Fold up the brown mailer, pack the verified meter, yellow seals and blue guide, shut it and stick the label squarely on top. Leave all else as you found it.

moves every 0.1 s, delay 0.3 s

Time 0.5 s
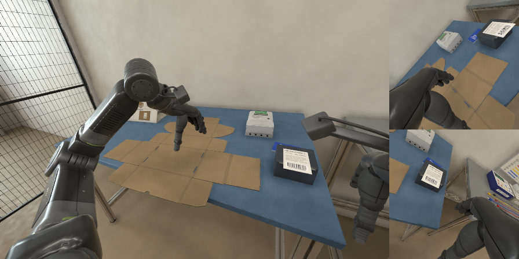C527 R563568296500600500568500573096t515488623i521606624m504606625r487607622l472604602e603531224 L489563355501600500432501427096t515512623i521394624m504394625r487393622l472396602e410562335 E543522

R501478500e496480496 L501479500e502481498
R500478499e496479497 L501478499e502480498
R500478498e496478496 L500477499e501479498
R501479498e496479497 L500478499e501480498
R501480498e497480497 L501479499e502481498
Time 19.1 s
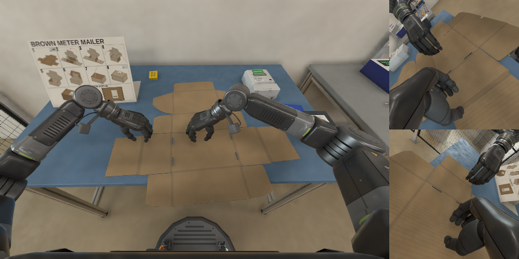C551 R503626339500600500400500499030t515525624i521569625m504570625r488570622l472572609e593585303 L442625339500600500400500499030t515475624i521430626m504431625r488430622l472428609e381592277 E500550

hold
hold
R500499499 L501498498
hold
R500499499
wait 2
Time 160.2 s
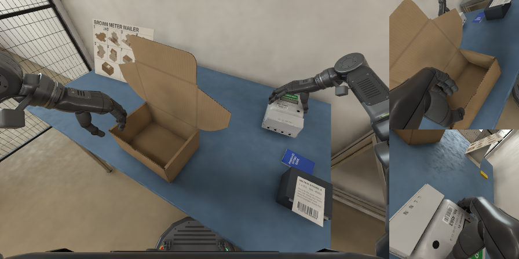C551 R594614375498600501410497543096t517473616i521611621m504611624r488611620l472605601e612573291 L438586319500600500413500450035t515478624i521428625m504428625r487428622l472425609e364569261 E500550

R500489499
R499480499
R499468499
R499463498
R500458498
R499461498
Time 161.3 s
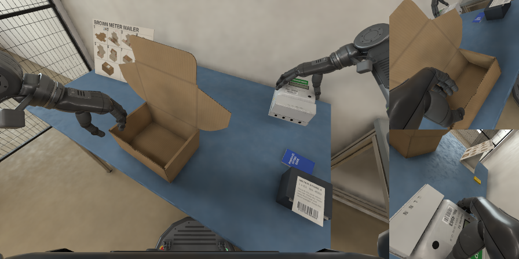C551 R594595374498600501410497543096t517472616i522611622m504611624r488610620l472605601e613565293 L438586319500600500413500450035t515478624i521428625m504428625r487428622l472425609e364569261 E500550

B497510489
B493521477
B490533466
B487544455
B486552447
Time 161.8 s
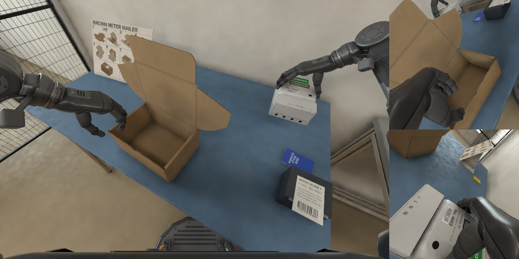C551 R594595374497600501410497543096t517472616i522611622m504611624r488610620l472605601e611565292 L437586319499600500413499450035t515478624i521428625m504428625r487428622l472425609e363569260 E500550

B484559440
B484563435
B483565433
R500497500 B483565433
B484562436
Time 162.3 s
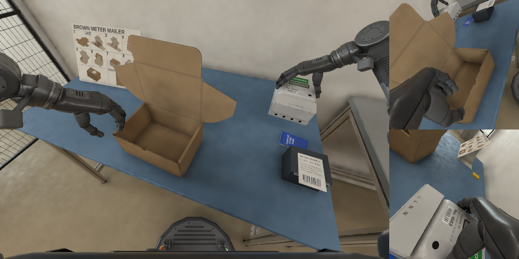C551 R594594375498600501410497543096t517472616i522611622m504610624r488610620l472605601e612565293 L437586319500600500413500450035t515478624i521428625m504428625r487428622l472425609e363568260 E500550

B485557440
B486551447
B488542456
B491532467
B494521478
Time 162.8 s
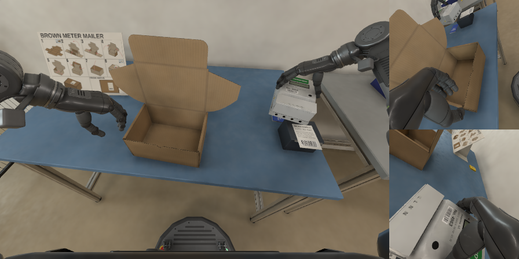C551 R594594375498600501410497543096t517472616i522610622m504610624r488610620l472605601e613565294 L438586319500600500413500450035t515478624i521428625m504428625r487428622l472425609e365569262 E500550

B497510490
hold
hold
hold
hold
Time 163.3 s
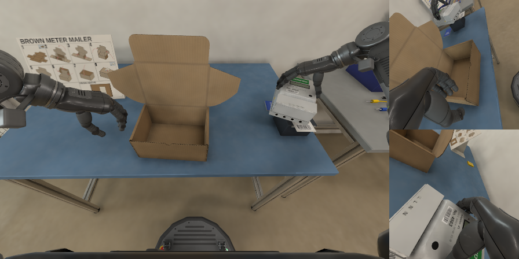C551 R595594375498600501410498543096t517472616i522610622m504610624r488610621l472605601e614565293 L439586319500600500413500450035t515478624i521428625m504428625r487428622l472425609e366569262 E500550

hold
hold
hold
hold
R485498489500506500500t493524508i500472505m502483502
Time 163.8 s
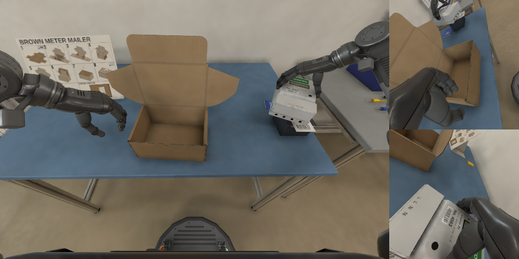C551 R594594375498600501410497543096t517472616i522610622m504610624r488609621l472605601e612565293 L438586319500600500413500450035t515478624i521428625m504428625r487428622l472425609e364569261 E500550

R469499478500512499500t501537509i499475504m500481500r499495501
R457503469500516500500t504537502i499486499m499488498r499500499
R454502467500517500500t504488498i500509498m498500499r499504498
R468502476500512501500t501481498i500510498m499499500r499500499l500498502
R485500489t500481498i500506499m500495500r499498499
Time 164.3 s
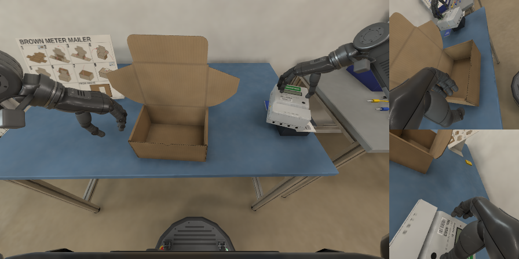C551 R589594371498600501413498549075t511497624i521582627m506592626r489597624l472605601e616567288 L438586319500600500413500450035t515478624i521428625m504428625r487428622l472425609e364569261 E500550

Rt500501499m500495500r500496500
Rt500505500i500496500m500495500r500496500l500498501
R500499500500500500500t500504500i500496500m500495500r500495500l500497502
R500499499t500505500i500496500
Ri500495500m500495500r500496500l500501500
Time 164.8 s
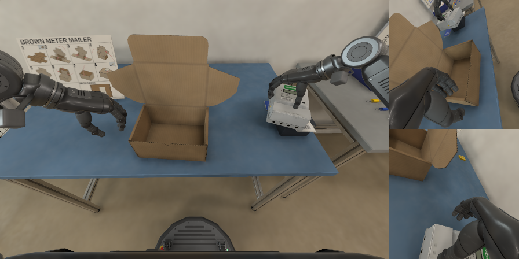C551 R577595363498600502422497563073t515495625i521585626m504583625r487597622l472603603e623569279 L438586319500600500413500450035t515478624i521428625m504428625r487428622l472425609e364569261 E500550

Rt500504500i500495500m500495500r500495500l500499500
Rt500504500i500495500m500495500r500495500l500497502
Rt500504500i500495500m500495500r500495500l500495502
Rt500504500i500495500m500495500r500495500l500495502
Rt500504500i500494500m500495500r500495500l500498501
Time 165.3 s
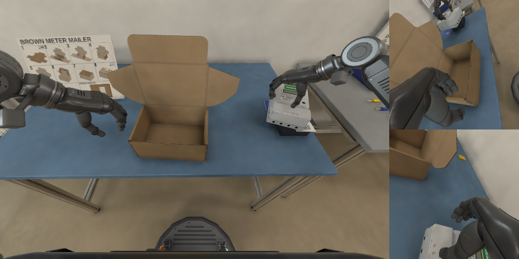C551 R577595363498600502422497563060t515502625i521579626m504577625r487591622l472601604e622569279 L438586319500600500413500450035t515478624i521428625m504428625r487428622l472425609e364569261 E500550

Rt500505500i500494500m500495500r500495500l500497501
Rt500505500i500494500m500495500r500495500l500493502
Rt500505500i500494500m500495500r500495500l500498501
Rt500505500i500494500m500495500r500495500l500495501
Rt500505500i500494500m500495500r500495500l500493501
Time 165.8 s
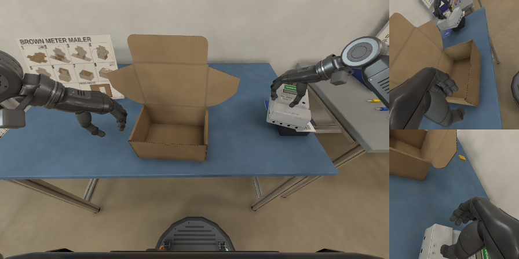C551 R577595363498600502422497563046t515508625i521570626m504569625r487583622l472595607e622569279 L438586319500600500413500450035t515478624i521428625m504428625r487428622l472425609e364569261 E500550

Rt500505500i500494500m500495500r500495500l500493501
Rt500505500i500494500m500495500r500495500l500495500
Rt500505500i500494500m500495500r500495500l500496500
Rt500506500i500494500m500495500r500495500l500496500
Rt500506500i500493500m500495500r500495500l500496500
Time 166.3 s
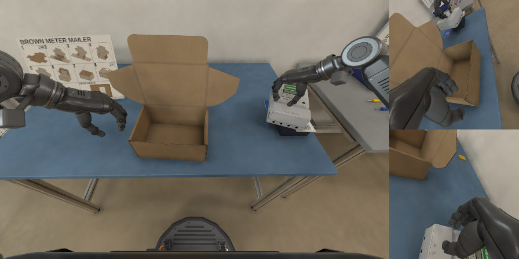C551 R577595363498600502422497563030t515516625i521561626m504561625r488575622l473584609e622569279 L438586319500600500413500450035t515478624i521428625m504428625r487428622l472425609e364569261 E500550

Rt500506500m500495500r500495500l500496500
Rt500506500m500495500r500495500l500496500
Rt500506500m500497500r500495500l500496500
Rt500506500r500495500l500496500
Rt500506500r500495500l500496500
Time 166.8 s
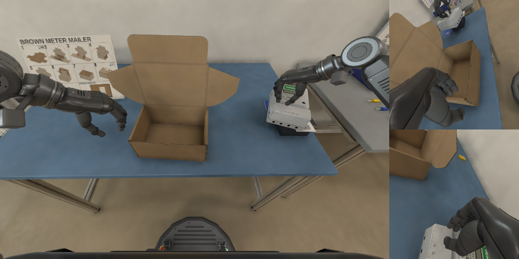C551 R577595363498600502422497563014t515524625i521553626m504554625r488567622l473578609e622569279 L438586319500600500413500450035t515478624i521428625m504428626r487428622l472425609e364569261 E500550

R500497499t500503500i501512501m500511500r500499500l500490500
R500492499t500496500i500516501m500516501r500507500l500497500
R501487500t500489500i500519500m500519500r500510500l500504500
R502485501500499500500t500484500i500516499m500517500r500515500l500513500
R504487503500498500500t500482500i500519499m500518500r500517500l501514500
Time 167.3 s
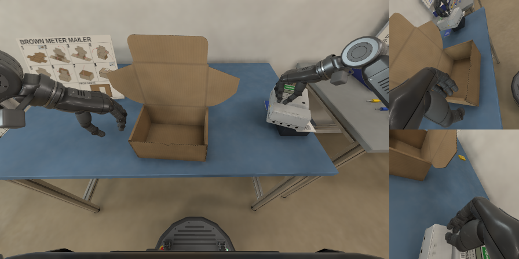C551 R577595362498600502422498563005t515532625i521552626m504552625r488560622l472571609e622569279 L438586319500600500413500450035t515478624i521428625m504428625r487428622l472425609e364569261 E500550

R508490505501496501500t500481500i500520500m500520500r500515500l501514500
R510494506501495501500t500481500i500520500m500519500r500520500l500513498
R512497507500495501500t500481499i500518499m500519499r500517499l500513496
R512499508500495500500t500482498i500517498m500518499r500521499l499514494
R512499508500495500500t500482495i500517495m500518496r500519496l498520489
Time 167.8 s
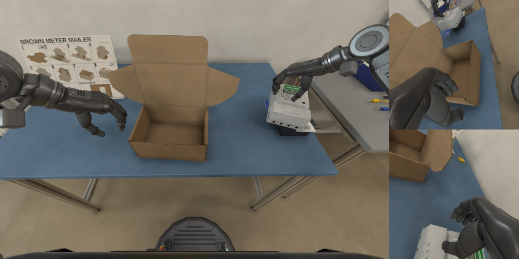C551 R578589364498600502421497561056t515511625i521582626m504582626r488582622l473584610e622567281 L438586319500600500413500450035t515478624i521428625m504428625r487428622l472425609e364569261 E500550

R512499508501495501500t500484493i500517492m500517494r500516495l499520487
R512499507501495501500t502483491i500516490m500514492r500514492l499518486
R513499507501495501500t498483488i500519486m500517488r500518487l497517484
R512499507500495500500t499485488i500515488m500511491
R511499508500495500500i500509492m500511491r500511491
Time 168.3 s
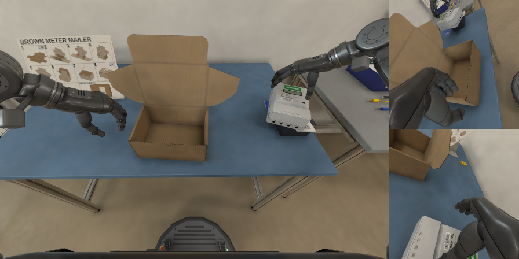C551 R584589368496600502416495553096t515483621i521610622m504611622r487611619l472607601e619567285 L438586319500600500413500450035t515478624i521428625m504428625r487428622l472425609e364569261 E500550

R512500508500495500500l499505494
R512499508501495501500l499504496
R512499507501495501500l499503496
R512499507501495501500
R512499507500495500500
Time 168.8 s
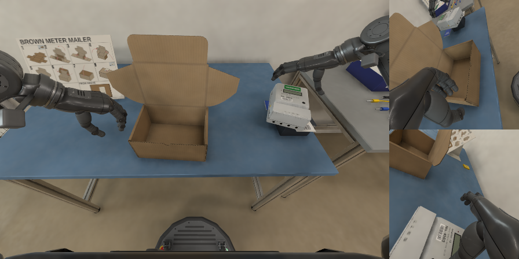C551 R590589372495600503411494546096t515464607i521629607m504629609r487630605l470622587e615566290 L438586319500600500413500450035t515478624i521428625m504428625r487428622l472425609e364569261 E500550

R510499506500495500500l500501499
hold
R502499501
hold
hold
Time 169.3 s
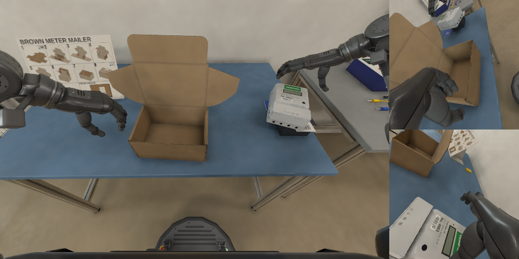C551 R596589375493600503408492538096t515463606i521630607m504630608r487631604l469625583e610563296 L438586319500600500413500450035t515478624i521428625m504428625r487428622l472425609e364569261 E500550

R499509496498500494500
R498519494495500488500
R498525495495500488500
R499523497498500493500
R501522498
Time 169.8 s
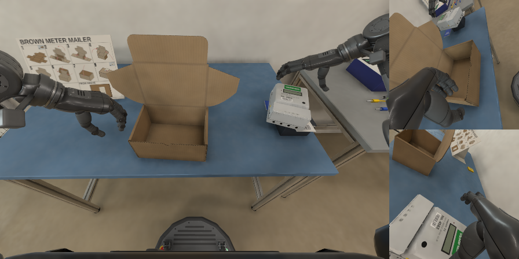C551 R596591375497600501407497537096t515463606i521630607m504630608r487631604l469625583e610562297 L438586319500600500413500450035t515478624i521428625m504428626r487428622l472425609e364569261 E500550

R502520498
R502515498500500500500
R502510498
R503508498
R503507498
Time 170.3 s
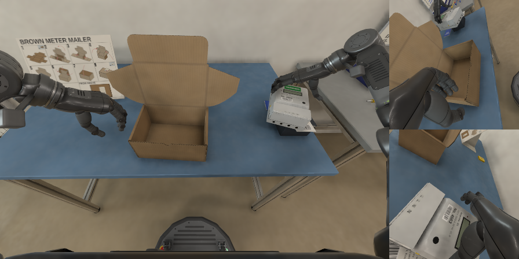C551 R597603374506600498407507537096t515463606i521630607m504630608r487631604l469625583e610567295 L438586319500600500413500450035t515478624i521428625m504428625r487428622l472425609e364569261 E500550

R502504498
hold
hold
R500499499t500503503i500497503m500497503r500497503l501497503
R500500499t500505505i500495505m500495505r500495505l501496505
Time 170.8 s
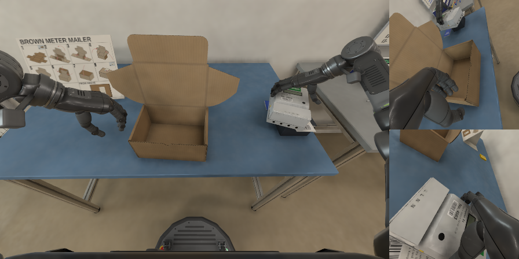C551 R598606374506600498407507537096t515463606i521630607m504630608r487631604l469625583e611569294 L438586319500600500413500450035t515478624i521428625m504428625r487428622l472425609e364569261 E500550

hold
Rt500504503i500501499m500495504r500495504
Rt500503502m500500499r500494504l501496504
Rt500502502r500499500l501496505
Rt500502502l501496504
Rt500502501l501496504
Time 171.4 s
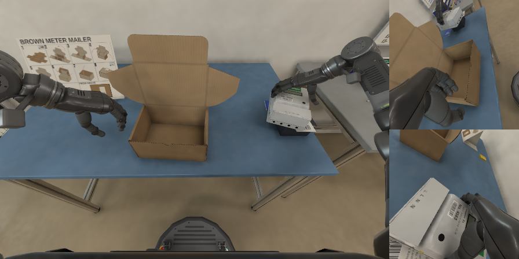C551 R598606374506600498407507537096t515468611i521627610m504627612r487626609l470622588e611569294 L438586319500600500413500450035t515478624i521428625m504428625r487428622l472425609e364569261 E500550

Rt500502501l501495505
Rt500502501r501500500l500499501
R500499499
Rt500501501
Rt500501501
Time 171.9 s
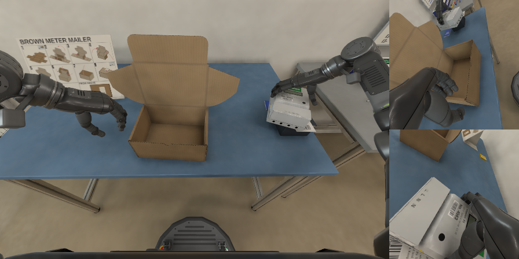C551 R598607374506600498407507537096t515472613i521629608m504627610r487626608l472616594e611569294 L438586319500600500413500450035t515478624i521428625m504428625r487428622l472425609e364569261 E500550

hold
Rt500497498i500499500l500504496
Rt500501501i500497502m500499501
Rl500503497
Rt500504502r500499501
Rt501504502i500497502m500498501
Rt500504502
Rt500504502i500497502m500498501r500498501
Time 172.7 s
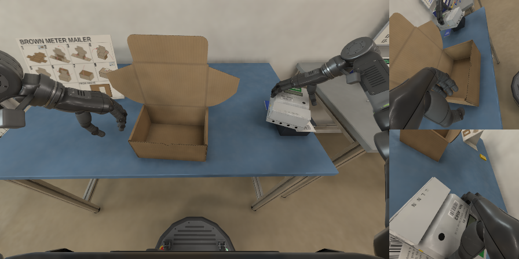C551 R598607374506600498407507537096t515474615i521627609m504627611r488626608l471619591e611569294 L438586319500600500413500450035t515478624i521428625m504428625r487428622l472425609e364569261 E500550

Rt500504502i500497502m500498501
Rt500505502i500496502m500498501
Rt500505502i500496503m500497501l500499501
Rt497503501i502495505m500495505r499496504l496501499
Rt484502499i501494505m500495506r499494506l491503497
Rt484501500i501488507r499484507
Rt490502501i501485507r499486505l494503496
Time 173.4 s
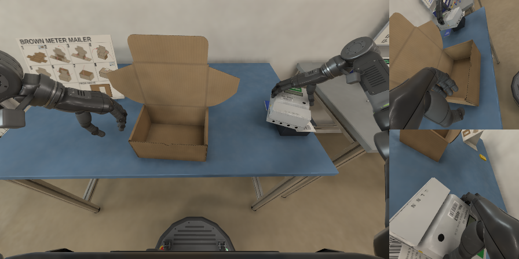C551 R598607374506600498407507537096t515481619i521625610m504625612r488625609l471618591e611569294 L438586319500600500413500450035t515478624i521428625m504428626r487428622l472425609e364569261 E500550

Rt503504503i500488505m500498501r499488503l497503495
Rt509508505i499493503m500499501r498493502l498504495
Rt510509505i499495502l499504495
Ri499496502r498496501l499504495
Rr499497501l500501499
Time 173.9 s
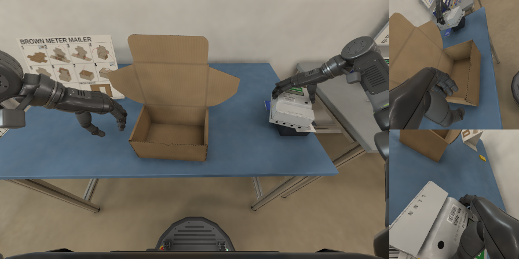C551 R598606374506600498407506537096t504476617i522617616m504621618r487617614l462621588e611569295 L438586319500600500413500450035t515478624i521428625m504428625r487428622l472425609e364569261 E500550

hold
hold
Rt500499500i501508494m500500502r498512494
Rt500499500i504515491r499511495
Ri506514491m500501502r500511495
Rt500501500i503506497m500503501r501504499
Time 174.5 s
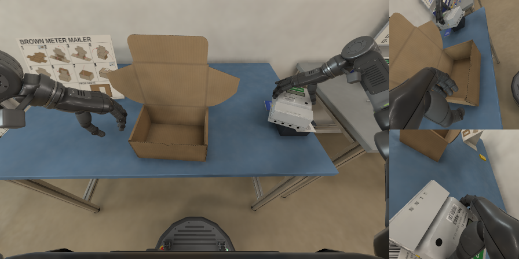C551 R598606374506600498407507537096t510476617i520618615m504620618r485616614l461625584e611569295 L438586319500600500413500450035t515478624i521428625m504428625r487428622l472425609e364569261 E500550

Ri500499501m500504500r500502501
Ri498497503m500505499r500500502
Ri498497503m500505499
Rm500505499r500499501
Rt500502501r500499500
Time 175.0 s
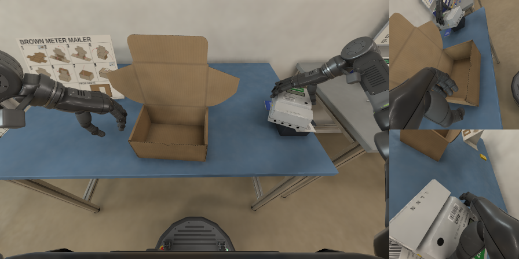C551 R598607374507600498407507537096t510475616i524631608m504624620r484629609l461625584e611569294 L438586319500600500413500450035t515478624i521428625m504428625r487428622l472425609e364569261 E500550

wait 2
R501499499501502502500e504498497
R502499498501503503500t500502501
R503499498502503504500
R503500498502503504500
hold
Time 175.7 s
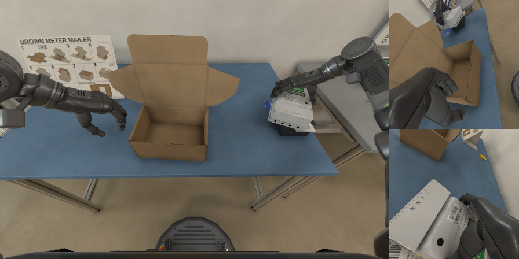C551 R598607374506600498408506538096t510474616i522628611m504630619r484628610l461625584e611569294 L438586319500600500413500450035t515478624i521428625m504428625r487428622l472425609e364569261 E500550

hold
hold
Rt494506502i501494505m500490504r502493506
Rt495516506i500494505m500483507r503485508
Rt495507503i500485508m500483507r502484507
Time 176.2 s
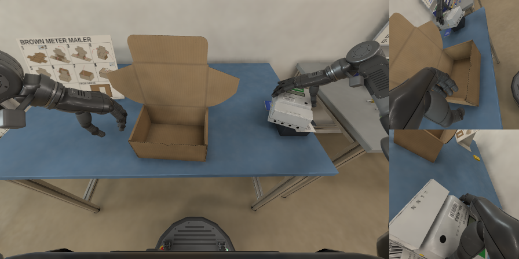C551 R599607373501600500409501542096t510476617i522628611m504630619r484628610l461625584e613570292 L438586319500600500413500450035t515478624i521428625m504428625r487428622l472425609e364569261 E500550

Rt497504502i500484508m499483505r499484507
Rt499516506i501486507m497482505r496483506
Rt501522507m496482504r492482505
Rt502531510m495482504r493482505
Rt500531509i501493503m496482503r494482504
